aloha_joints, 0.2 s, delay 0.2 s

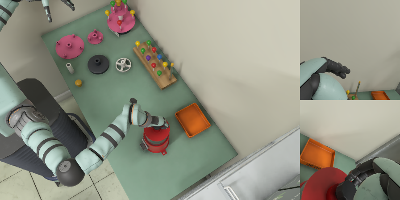R joints 31 111 -28 103 99 -75 83, 445 -544 238, -2 1 -100, 76 -65 -2, 34, tips 13 17 103, 18 64 105, 3 64 104. L joints 94 44 -23 113 -134 97 -105, 405 -27 523, -6 -85 -53, -100 8 -2, 81, tips 13 10 103, 18 -89 104, 3 -89 105. Torso joints 265. Camera 201 -787 1335, 25 30 -92, 75 -66 0
[1.639, 0.765, -0.403, 1.970, -2.334, 1.699, -1.838, 1.00, 0.013, 0.010, 0.103, 0.018, -0.089, 0.104, 0.003, -0.089, 0.105, 0.548, 1.943, -0.485, 1.801, 1.733, -1.311, 1.443, 0.42, 0.013, 0.017, 0.103, 0.018, 0.064, 0.105, 0.003, 0.064, 0.104, 0.265]

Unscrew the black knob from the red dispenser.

[1.632, 0.766, -0.400, 1.976, -2.335, 1.699, -1.838, 1.00, 0.013, 0.010, 0.103, 0.018, -0.089, 0.104, 0.003, -0.089, 0.105, 1.004, 1.602, -0.728, 1.670, 1.991, -2.409, 2.716, 0.33, 0.013, 0.020, 0.104, 0.018, 0.059, 0.105, 0.003, 0.060, 0.105, 0.267]
